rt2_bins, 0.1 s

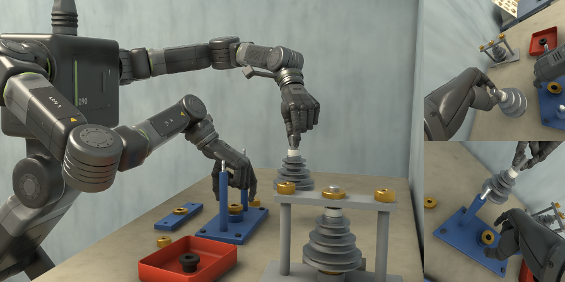R 462 0 873, 2 0 -100, 100 8 2, 39, tips 15 9 124, 15 84 125, 7 43 71, -10 41 63, -22 40 57. L 586 66 998, 4 -8 -100, -49 87 -9, 1, tips 17 -37 124, 16 -60 125, 7 -45 63, -10 -43 56, -22 -42 51. Base. Camera 781 -1010 1168, -34 93 -15, 94 35 -1

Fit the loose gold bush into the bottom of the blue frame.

0 128 128 128 128 128 128 149 128 128 128 128 128 128 127 128 129 128 128 129 128 128 128 128 128 128 128 128 128 255 128 128 128 128 128 128 128 128 128 128 128 128 128 128 128 128 128 128
